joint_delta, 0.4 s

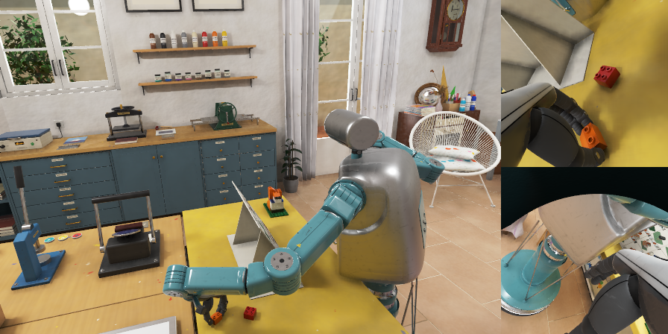R joints -58 32 96 137 131 -115 -84, 102 -398 153, 0 0 -100, 0 100 0, 96, tips 15 -12 123, 21 106 124, 4 106 125. L joints 42 71 -23 58 105 -106 -117, 392 554 17, 0 0 -100, 14 99 -1, 29, tips 15 -24 125, 21 -68 126, 4 -69 125. Torso joints 199. Base. Camera -109 1136 756, 49 -81 -33, -86 -50 -5

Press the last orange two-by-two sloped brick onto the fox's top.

R500500500500500500499500t500500500i500500500 L508517511530514483533485t501493498i500507498m500502499
